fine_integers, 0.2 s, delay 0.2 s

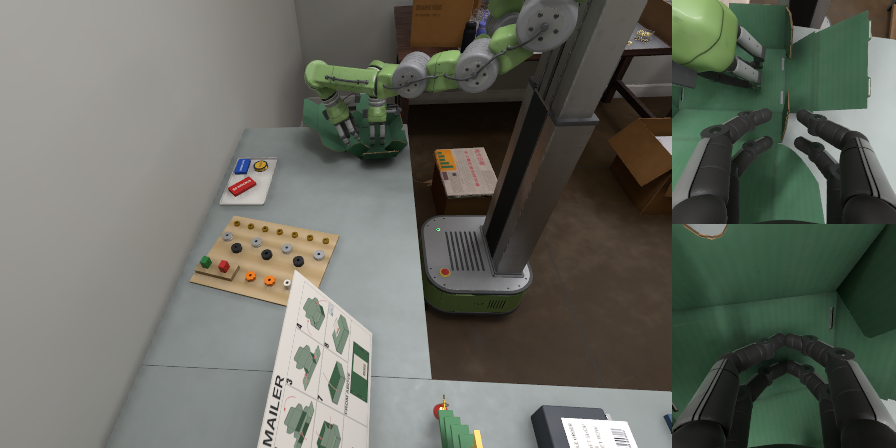R 441 -109 16, -1 22 -97, -1 97 22, 0, tips 18 -4 145, 18 7 144, -18 8 146, -18 -3 144. L 530 -28 106, -39 -4 -92, -10 99 0, 26, tips 18 21 146, 18 -21 146, -18 -21 147, -18 21 147. Base. Camera 450 1085 852, 11 -67 -73, -99 -7 -8
44077,-10880,1638,235,-31105,-3524,0,1848,-442,14470,1842,718,14356,-1842,814,14640,-1842,-309,14422,52975,-2806,10611,1374,-27341,275,2638,1833,2113,14638,1842,-2125,14631,-1842,-2083,14657,-1842,2066,14673,0,0,0

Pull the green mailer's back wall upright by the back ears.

43808,-10760,764,230,-31011,-3496,0,1858,-506,14788,1842,2,14030,-1842,-269,14254,-1842,833,13819,51885,-2756,7605,1385,-27356,287,1781,1833,1700,14637,1842,-1725,14631,-1842,-1488,14658,-1842,1460,14677,0,-4,0
